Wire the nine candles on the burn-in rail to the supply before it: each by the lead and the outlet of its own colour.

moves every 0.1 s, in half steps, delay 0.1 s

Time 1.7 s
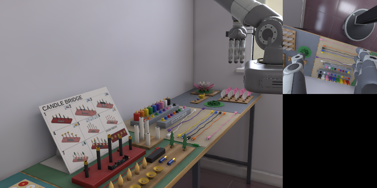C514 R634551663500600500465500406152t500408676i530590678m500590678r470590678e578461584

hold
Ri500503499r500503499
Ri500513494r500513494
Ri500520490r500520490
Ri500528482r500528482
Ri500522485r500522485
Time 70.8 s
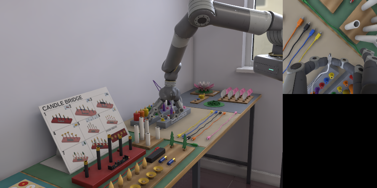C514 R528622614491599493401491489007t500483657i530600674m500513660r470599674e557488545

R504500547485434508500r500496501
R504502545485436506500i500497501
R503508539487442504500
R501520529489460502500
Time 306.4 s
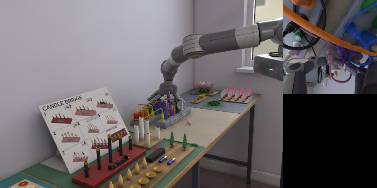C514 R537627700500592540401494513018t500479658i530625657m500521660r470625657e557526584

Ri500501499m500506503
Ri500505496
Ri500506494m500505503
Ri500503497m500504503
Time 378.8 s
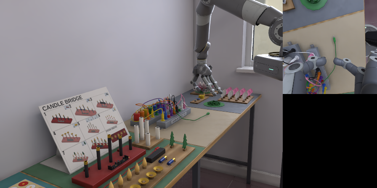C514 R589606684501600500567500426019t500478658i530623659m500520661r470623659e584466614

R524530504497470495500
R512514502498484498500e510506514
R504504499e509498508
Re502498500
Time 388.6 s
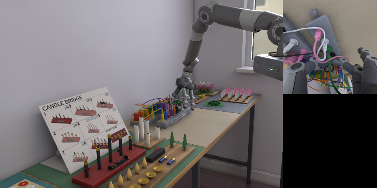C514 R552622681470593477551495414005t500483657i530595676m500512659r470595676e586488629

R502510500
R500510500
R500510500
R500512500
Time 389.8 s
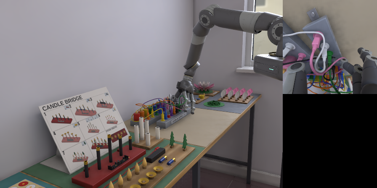C514 R553627681468592476551496414006t500484656i530595676m500512659r470595676e588492631

R500520498
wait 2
R500510498t500517490i500503499m500472481r500502499
R500502500t500508496i500514493m500485491r500514493
R500500500t500498500i500521487m500501499r500523486
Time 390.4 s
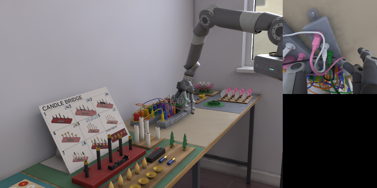C514 R553627681468592477551496414006t500484656i530595676m500512659r470595676e588492631

Rt500494501i500524484m500508501r500522486
Rt500493501i500516489m500509501r500516489
Rt500494501i500510492m500508501r500510492
Rt500497501i500505496m500503501
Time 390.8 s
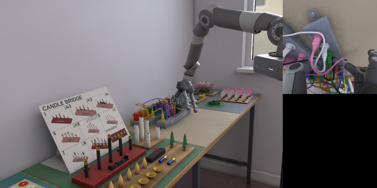C514 R553627681468592476551495414015t500480657i530620661m500518660r470619662e587492631

Rt500499501
Rt500501500i500504496m500498500r500503497
Rt500501500i500502498
Rr500504496
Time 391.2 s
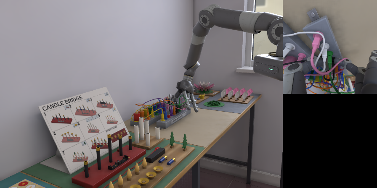C514 R553628681468592476551496414021t500477658i530624658m500521660r470622660e588492631

R500498498i500503497
R502482500
R506462503
R509440508506500501500
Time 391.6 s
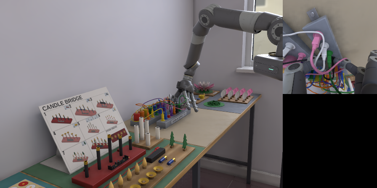C514 R553626681468592476551495414019t500478658i530622659m500520660r470622660e588491631

R511428508511500504500
R507432507525502506500
R502444502541502511500
R500454498545502512500
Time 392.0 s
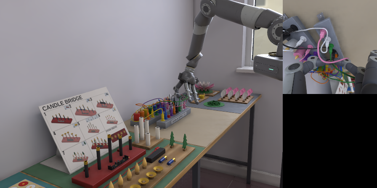C514 R555612683465593487550506414019t500477658i530622659m500520660r470622660e588476625

R504462499539502509500
R504468501534502506500e504452464
R502470500531504507500e494464462
R500458498531504507500
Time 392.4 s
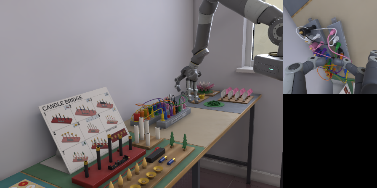C514 R555603684458590515547536420019t500477658i530622659m500520660r470622660e590460616

R502440500531504507500
R502422500527504507500
R501400496515502505500
R500398490502506500500
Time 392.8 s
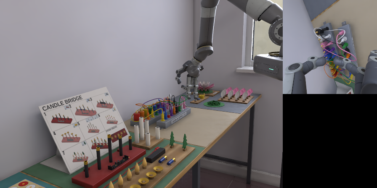C514 R555590684454581536542556429019t500478658i530622659m500520660r470622660e589451605

R502428486490520496500
R501466484485530493500
R496492485485530493500
R498504489487526496500
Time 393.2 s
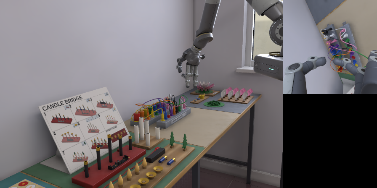C514 R556574681461584538533552421019t500478658i530622659m500520660r470622660e599438597

R501508492488524498500
R499508492488524498500e473510479
R500512490486526498500e448522463
R498516487484530497500e433532454
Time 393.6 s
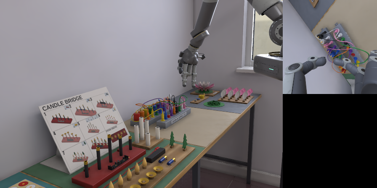C514 R556575679470588537518543412019t500478658i530622659m500520660r470622660e598438595

R500516488484534499500e429538451
R502518488482538501500e434542456
R500522488477546502500e448542473
R500526486475552506500e461538491
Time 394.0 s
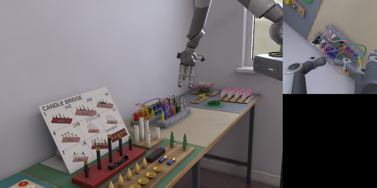C514 R556579676479593531495531405019t500478658i530622659m500520660r470622660e584445585

R500528486474554510500e473532506
R500528486476554510500e485524514
R502524488478548510500e495516519
R502520490482538511500
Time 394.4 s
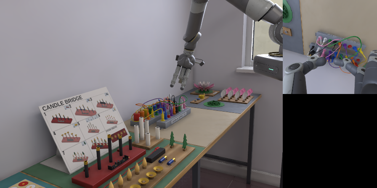C514 R556585673484597520456511411019t500478658i530622659m500520660r470622660e578452585

R501512494490526509500
R501506496495514505500
hold
R500500500
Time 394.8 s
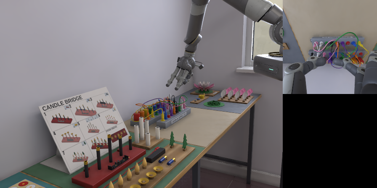C514 R557588671481597515437500422019t500478658i530622659m500520660r470622660e578454588

hold
hold
hold
R487504516498514500500
R476508534496532499500
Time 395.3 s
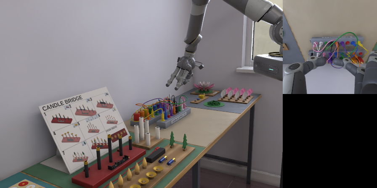C514 R557588671481597515437500422019t500478658i530622659m500520660r470622660e578454588

R465512549496544499500e460558499
R456512555496552499500
R453512559496556501500
R455512563496558501500
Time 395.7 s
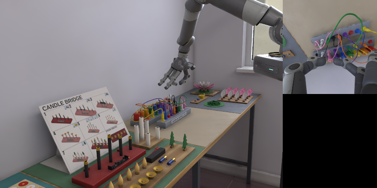C514 R549591681487598517416498446019t500478658i530622659m500520660r470622660e570466589

R457516564496560501500
R458522558495562503500
R465534551497554504500e484586532
R473556538499534504500
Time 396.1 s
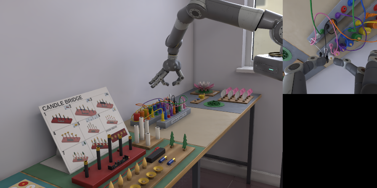C514 R540594694494598517401496489019t500478658i530622659m500520660r470622660e565482597

R482574521499514504500
R492582511
R500576502
R500556498
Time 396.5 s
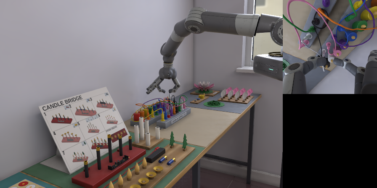C514 R536609700496599517400495505019t500478658i530622659m500520660r470622660e564499603

R500534500
R500514500
R500504500
hold
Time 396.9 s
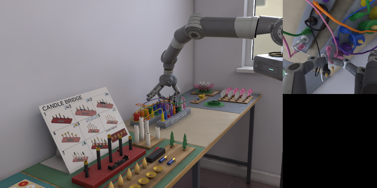C514 R536618700495598517400495505019t500478658i530622659m500520660r470622660e564504605

hold
hold
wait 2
R500510498
R500522498
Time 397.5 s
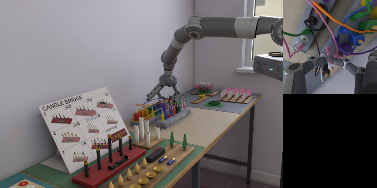C514 R536618700495598517400494505019t500478658i530622659m500520660r470622660e564504604

R500530500500502498500
R500530500
R502526500m500501500
R500520498
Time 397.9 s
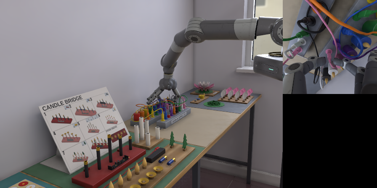C514 R536625700496598517400495505019t500478658i530622659m500519660r470622660e564508605

R500512500m500501501
R500506500
hold
Rm500502502
Rt500504500i500502498m500497501r500503497
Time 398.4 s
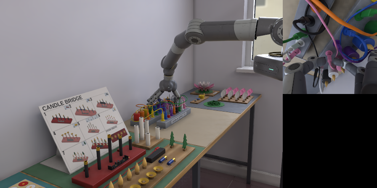C514 R536626700496598518400495505019t500478658i530622659m500519659r470622660e564510606

Rt500505500m500496501
Rm500496500
Rt500504500i500503497m500496500
Rt500504500m500500501
Rt500499500
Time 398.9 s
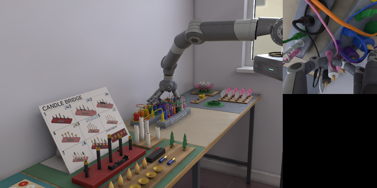C514 R536626700496598518400495505009t500483658i530621660m500515660r470621660e564510606

Rt500506496i500502499m500488494r500502498
Rt500513491i500498501m500476486r500498501
Rt500519487i500494505m500469478r500495504
Rt500519488i500492506m500471480r500493505
Rt500520488i500492506r500495504
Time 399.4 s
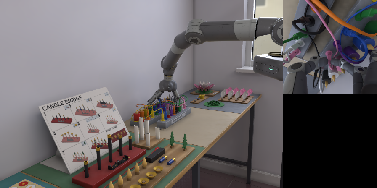C514 R536627700496598518400495505006t500483657i530620661m500512658r470616664e564510606

Ri500492506r500497502
Rt500520487i500492505m500471479r500499500
Ri500492505m500470479r500499501
Rt500520487i500492505r500496502
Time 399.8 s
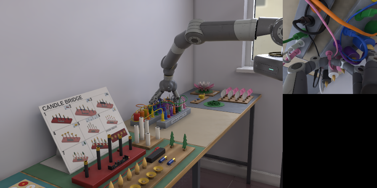C514 R536627700496598518400495506005t500484658i530612667m500512659r470609670e564510606

Ri500492505r500494503
Ri500507495r500508494
Ri500517486r500517488
Ri500517486r500518487
Ri500516486r500513489
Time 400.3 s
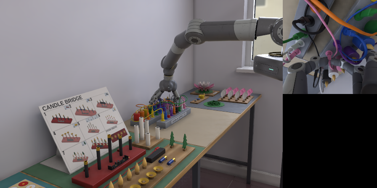C514 R536626700496598517400495506005t500484658i530615665m500512659r470613666e565510606

Ri500506495
Ri500501500r500505495
Ri500497503r500505495
hold
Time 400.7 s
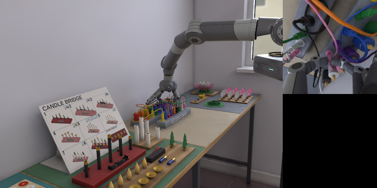C514 R536626700496598518400495505005t500484658i530628654m500512659r470622659e564510606

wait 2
R500506500
R500510500
R500514500
R500516500
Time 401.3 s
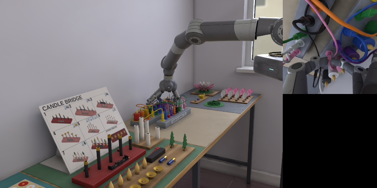C514 R536627700496598518400495505005t500484658i530626655m500512659r470623658e565511606

R500518500
R500522500
hold
hold
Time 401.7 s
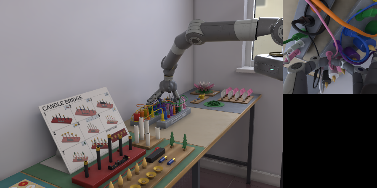C514 R536627700496598518400495505006t500484657i530626655m500513659r470623658e565511606

R500524500
R500526500
R500530500
R500532500
Ri500499501
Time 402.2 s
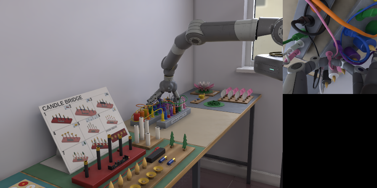C514 R536627700496598518400495505006t500484657i530626655m500513658r470623658e565511606

hold
hold
R500514500t500493502i500499501m500508503r500503497
R500502500t500491502m500510503
R500500500t500490502m500512503
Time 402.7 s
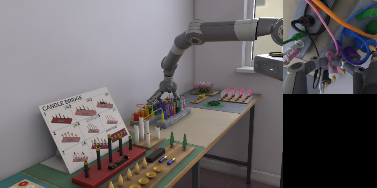C514 R536627700496598518400495505008t500483657i530625656m500514658r470623659e564511606

Rm500511503
R498500498t500499500m500510502
Rt500502500m500507503
hold
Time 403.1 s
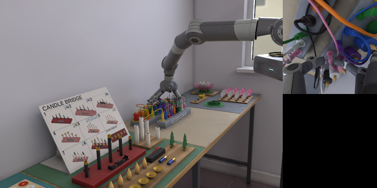C514 R537627700496598518400495506023t500475658i530625657m500521659r470623659e565510606

hold
R496484497
R495460495m500504502
R497432493499498492500
R501416494497500483500m500496499
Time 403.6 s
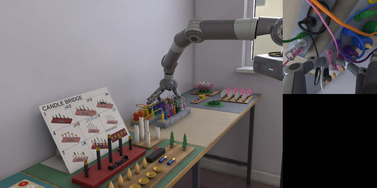C514 R536623700496598518400495505025t500477658i530625657m500526662r470623659e564507604

R501422496493502472500m500495499
R500438498490502464500
R500444500488500461500m500497499
R504430499490502464500
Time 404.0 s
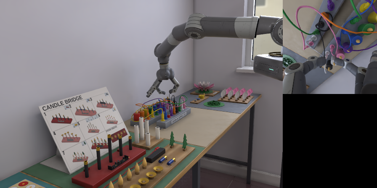C514 R536607698514598513401514505021t500478658i530625657m500522661r470623659e564505604

R507406495492502466500
R510388490494502477500
R515380482
R516408476500494500500
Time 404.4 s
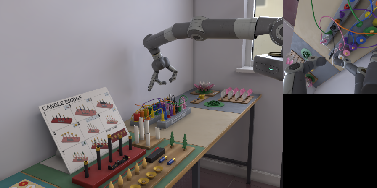C514 R538587697537593507407536505020t500478658i530625657m500521660r470623659e569505613

R517458474501482506500
R516492476503476509500
R516498478505474509500
R518498475505472509500e487450433
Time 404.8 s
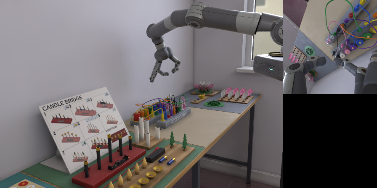C514 R541575692532594512406532495020t500478658i530625657m500520660r470623659e563490598

R524506468502466513500e494446430
R526516464501460516500e505434436
R529520462503458517500e523416457
R531526459501454518500e545402487
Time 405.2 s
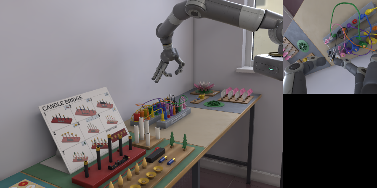C514 R546577686517596520407523471020t500478658i530625657m500520660r470623659e562477583

R534534457497452520500e563398521
R531534461495452519500e577406550
R526532464495456519500e579424562
R524528468495460517500e571448561
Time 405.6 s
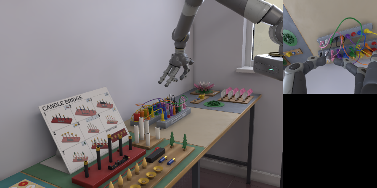C514 R552584677495598521421510439020t500478658i530625657m500520660r470623659e575456586

R518518477496470511500e553468548
R511512486497482508500
R503506492497492504500
hold
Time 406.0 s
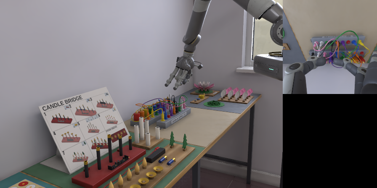C514 R556588671482597516437501423020t500478658i530625657m500520660r470623659e587448596

hold
hold
hold
B500500502
B498500509
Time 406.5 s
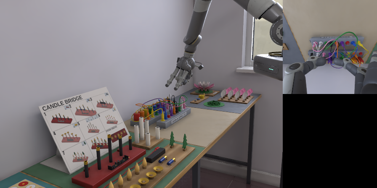C514 R556589671481597515437500422020t500478658i530625657m500520660r470623659e587448597

B495500522
B491500536
R500498498 B489500548
R498498498500498500500 B487499558
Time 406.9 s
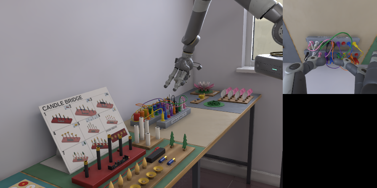C514 R551589664480597514442500418020t500478658i530625657m500520660r470623659e587448593

R498500498 B485499566
B484499570
B483499571
B483499572
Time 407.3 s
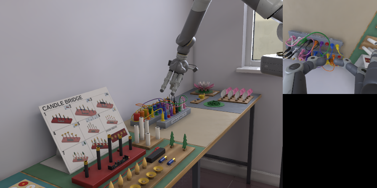C514 R539589640478597510460500408020t500478658i530625657m500520660r470623659e589448578

B484499569
B486499563
B488499554
B490499543
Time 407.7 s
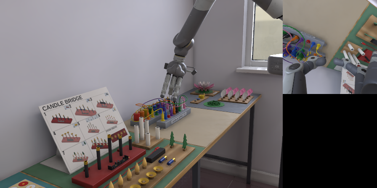C514 R532589613476597505480500402020t500478658i530625657m500520660r470623659e594448563

B493499531
R500500502 B496500517
R500500502 B501500507
R499500504 B512500505
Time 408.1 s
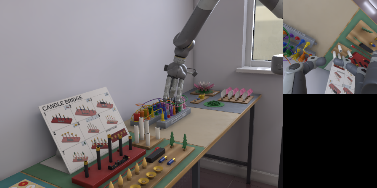C514 R531589600476597503490500400020t500478658i530625657m500520660r470623659e597448556

B526500511
B539500518
B549501523
R501500496 B556501526
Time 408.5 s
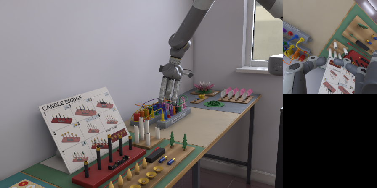C514 R522589591476597501493500400020t500478658i530625657m500520660r470623659e590447548

R501500496 B557501525
B554501523
B547501521
B536501516
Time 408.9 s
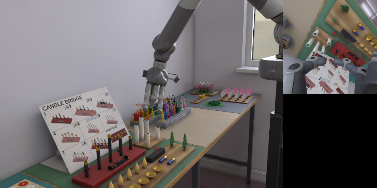C514 R502589562476597500501500400020t500478658i530625657m500520660r470623659e573448525

R503498505 B523500510
B509500502
B501500492
B499500479
